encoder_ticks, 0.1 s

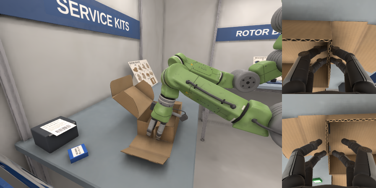R joints -11 -5 51 65 132 128 54, 541 -114 907, 17 0 -99, -2 100 -1, 50, tips 18 -25 147, 18 41 147, -18 16 146, -18 -15 146. L joints -12 -4 36 81 135 121 60, 537 120 883, 26 1 -96, -2 100 1, 0, tips 19 3 147, 18 -10 144, -18 -5 142, -18 9 144. Torso joints 745. Base. Camera 400 555 1207, 39 -87 -31, -92 -40 -2
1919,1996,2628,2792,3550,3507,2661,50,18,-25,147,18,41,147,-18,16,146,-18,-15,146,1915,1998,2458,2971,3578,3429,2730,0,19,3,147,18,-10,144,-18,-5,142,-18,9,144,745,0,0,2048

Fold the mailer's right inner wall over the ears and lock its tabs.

1943,1982,2714,2775,3502,3597,2537,37,18,-23,147,18,29,147,-18,16,146,-18,-15,146,1916,2000,2425,2967,3612,3378,2765,0,20,3,148,18,2,139,-18,7,136,-18,-1,140,744,0,0,2048
